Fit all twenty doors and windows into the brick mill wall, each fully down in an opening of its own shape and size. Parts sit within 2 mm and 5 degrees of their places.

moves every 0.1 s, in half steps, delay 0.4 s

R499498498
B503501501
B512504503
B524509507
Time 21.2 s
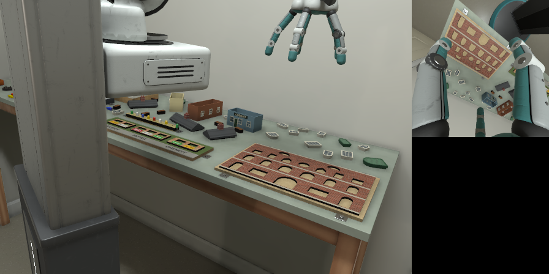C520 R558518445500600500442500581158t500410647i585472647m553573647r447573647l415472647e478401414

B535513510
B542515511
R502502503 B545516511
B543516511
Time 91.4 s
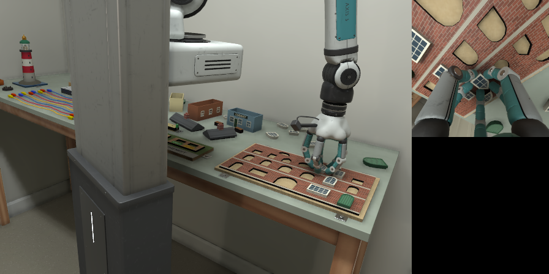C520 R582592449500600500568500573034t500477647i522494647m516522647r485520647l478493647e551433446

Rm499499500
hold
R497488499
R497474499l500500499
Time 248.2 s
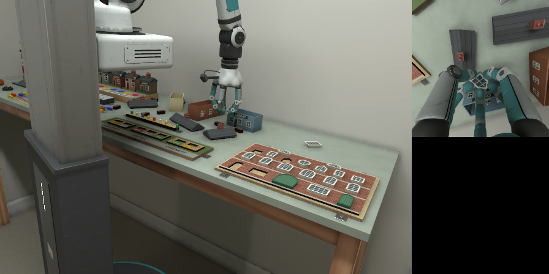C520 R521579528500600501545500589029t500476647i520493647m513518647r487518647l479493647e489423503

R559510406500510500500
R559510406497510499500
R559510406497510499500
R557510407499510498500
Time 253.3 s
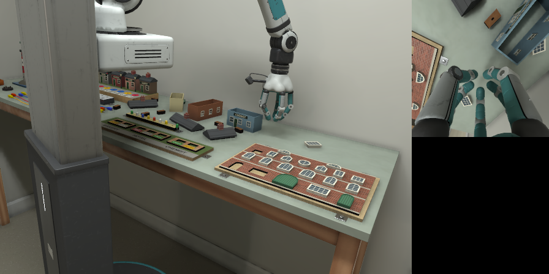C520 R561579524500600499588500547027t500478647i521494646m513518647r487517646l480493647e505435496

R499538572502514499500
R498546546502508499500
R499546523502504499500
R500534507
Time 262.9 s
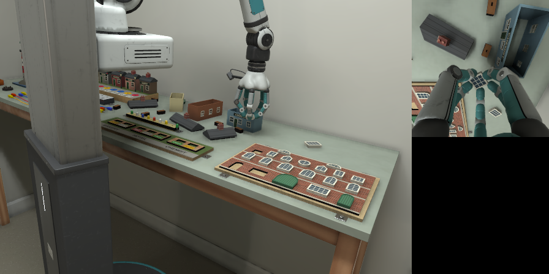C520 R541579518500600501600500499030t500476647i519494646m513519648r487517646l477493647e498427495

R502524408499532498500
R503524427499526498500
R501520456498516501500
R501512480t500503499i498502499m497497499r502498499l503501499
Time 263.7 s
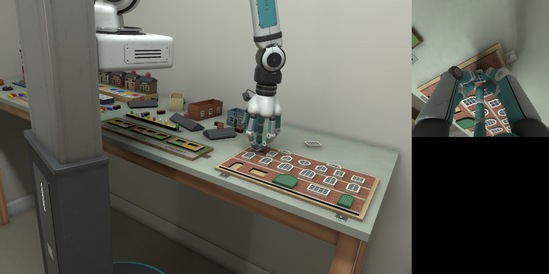C520 R543589478499600500588501452021t500480646i516493646m511514645r488514646l482494645e508431474

Rt500505500i495501500m497496500r503497500l505502500
R499500498t500506500i495502500m497496500r504495500l505502500
Rt500506500i495502500m497496500r503495500l505501500
R497502499t500505500i495502500m497495500r503495500l505501500
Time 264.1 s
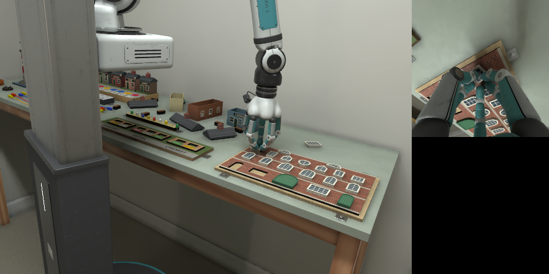C520 R543590478500600500587500451019t500482646i516495647m510513647r490514646l482494647e509431474

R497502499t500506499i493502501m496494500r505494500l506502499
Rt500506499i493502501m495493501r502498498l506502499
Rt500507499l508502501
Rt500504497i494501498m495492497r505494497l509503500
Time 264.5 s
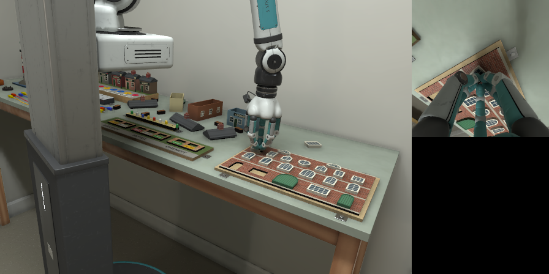C520 R543590477500600500587500451009t500488647i511497647m507510647r493510648l487496647e509431474

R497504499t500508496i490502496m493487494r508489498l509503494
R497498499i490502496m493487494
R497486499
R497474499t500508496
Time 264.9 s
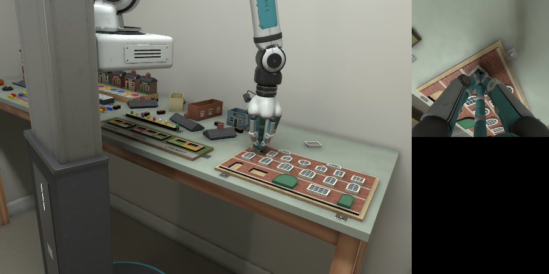C520 R543589478500600500587500451007t500490649i507498650m506511652r493509648l489497649e508431474

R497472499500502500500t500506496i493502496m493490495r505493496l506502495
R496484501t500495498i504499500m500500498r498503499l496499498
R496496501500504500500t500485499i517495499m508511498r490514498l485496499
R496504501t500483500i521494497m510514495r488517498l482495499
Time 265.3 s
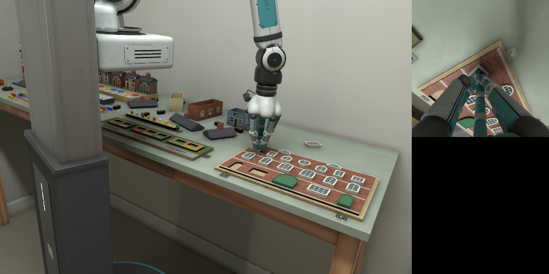C520 R543589478500600500587500451004t500489649i507498651m506510652r495507651l490496649e507430474

R496506501500504500500t500486499i519494497m511516497r489516497
R497504499i511496498m506509497r493509498
R497504499500504500500i505498499l497499500
R494506499m501500499r499502500
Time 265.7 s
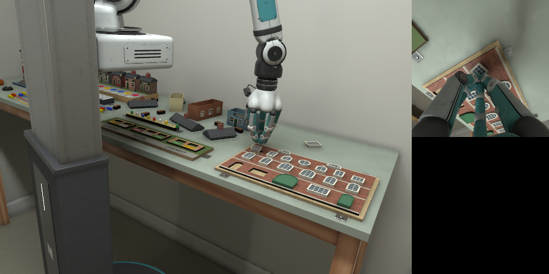C520 R543585478500600500586500450012t500483648i511497650m508511651r493509650l485495647e505427474

R496506501500502500500m501500500
R496506501500504500500
R496506501
R496504501500502500500
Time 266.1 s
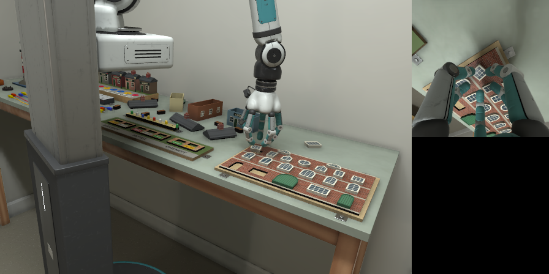C520 R542586478500600500585500447043t500470647i528491647m517524647r482524647l471491647e506428474

R497502499500502500500
R499502498
hold
hold
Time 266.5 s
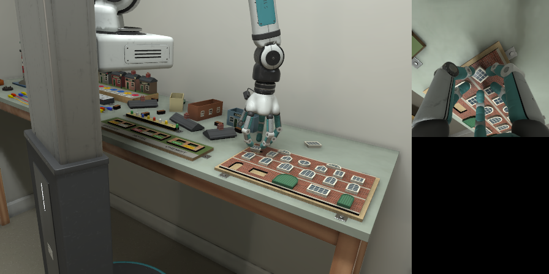C520 R542588478500600500584500446044t500470647i529491647m517524647r482524647l471491647e507429474

hold
R497498499
hold
R497498499
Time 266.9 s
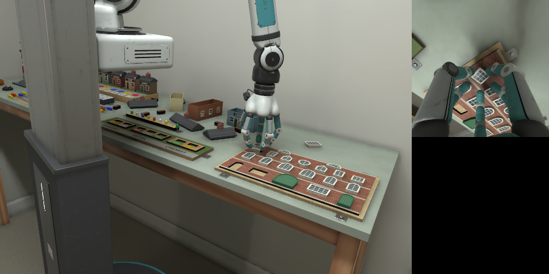C520 R542588478500600500583500445044t500470647i529491647m517524647r482524647l471491647e507430474

R497496499
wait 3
R498508501
R498516501
R500518500
R499514498t500502500i498500500m499498500r501498500l502501500
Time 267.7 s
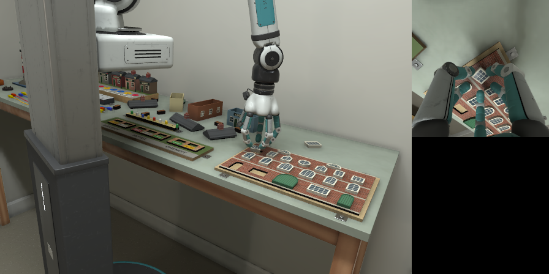C520 R541588478500600500583500445044t500470647i529491647m517524647r482524647l471491647e507430474

R497508499t500505500i495501500m497496500r503496500l505502500
R499504498t500505500m497496500r503495500
Rt500505500i495502500m497496500r503495500l505501500
Rt500505500i495502500m497496500r503495500l505501500
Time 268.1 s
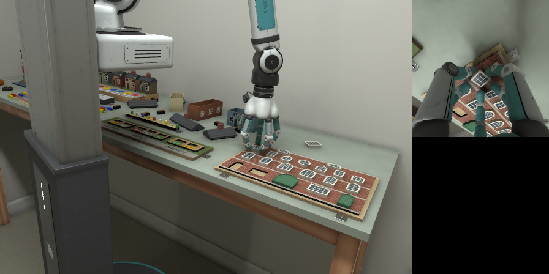C520 R542591479499600500583500445044t500470647i529491647m517524647r482524647l471491647e509432475

Rt500505500i497501500m497496500r501499500l505501500
Rt500500499i500500499m497495500l505502500
Rt500503499i496501498m498497499r503496498l502501499
R497494499t500505498i492502497m497495497r506493497l505501498
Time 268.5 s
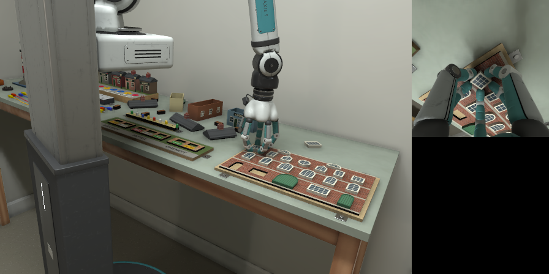C520 R541592479499600500583500445034t500475647i524492647m515520647r485520647l476492647e510433475

R499486498r505494497l504501497
R499478498502506499500i493503497
R499476496502512499500
R500484493500520500500
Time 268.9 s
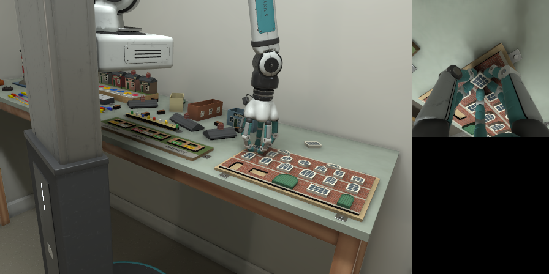C520 R541592479500600500583500445031t500476647i524492647m513518648r485520648l479493647e510433475

R502492492500526500500
R500504493500526500500
R499510496500520500500
R499510496500512500500
